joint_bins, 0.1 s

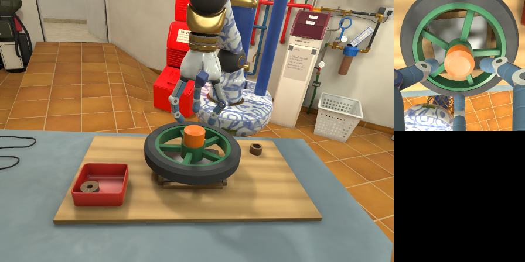R joints 34 32 44 81 -22 75 120, 559 -44 1018, 1 0 -100, -33 -95 0, 63, tips 0 -39 146, 34 20 147, -34 20 147. Torso joints 483. Camera 1090 33 1277, -86 -12 -49, -18 98 9

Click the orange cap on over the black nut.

118 125 113 128 136 125 122 113 128 128 128 128 128 128 128 128 128 129
